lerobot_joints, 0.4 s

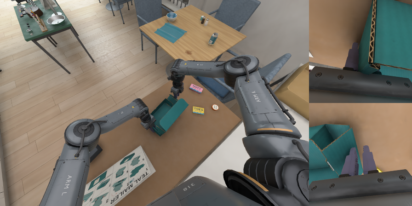R joints 86 38 -120 71 -68 9 -78, 505 -360 77, -17 -7 -98, 39 -92 0, 16. L joints 75 -8 -124 63 -53 33 9, 347 -81 25, -50 -17 -85, 38 -92 -4, 14. Torso joints 478. Base. Camera 215 -26 809, 38 -18 -91, -42 -91 0
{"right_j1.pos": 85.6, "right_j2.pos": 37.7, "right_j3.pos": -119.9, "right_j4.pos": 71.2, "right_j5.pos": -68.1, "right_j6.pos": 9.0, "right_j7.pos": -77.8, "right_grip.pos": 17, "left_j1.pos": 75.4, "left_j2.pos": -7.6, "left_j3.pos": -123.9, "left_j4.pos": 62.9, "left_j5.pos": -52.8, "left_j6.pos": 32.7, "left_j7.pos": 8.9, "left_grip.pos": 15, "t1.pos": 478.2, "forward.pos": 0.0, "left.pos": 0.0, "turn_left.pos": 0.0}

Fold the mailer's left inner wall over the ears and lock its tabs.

{"right_j1.pos": 88.7, "right_j2.pos": 39.6, "right_j3.pos": -117.8, "right_j4.pos": 78.7, "right_j5.pos": -71.6, "right_j6.pos": 8.1, "right_j7.pos": -73.5, "right_grip.pos": 52, "left_j1.pos": 73.8, "left_j2.pos": -8.8, "left_j3.pos": -125.3, "left_j4.pos": 59.6, "left_j5.pos": -53.3, "left_j6.pos": 36.3, "left_j7.pos": 7.9, "left_grip.pos": 9, "t1.pos": 477.4, "forward.pos": 0.0, "left.pos": 0.1, "turn_left.pos": 0.0}
